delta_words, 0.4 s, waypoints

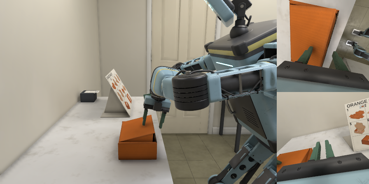R 40 284 1091, -99 15 -2, -2 1 100, 16. L 61 352 869, -19 98 1, 98 19 1, 65. Base. Camera 1223, 0 23 97, 100 1 0

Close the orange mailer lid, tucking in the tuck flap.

R right 0 L right 5 down 25 near 1 tipright 11 open 1 B501500500
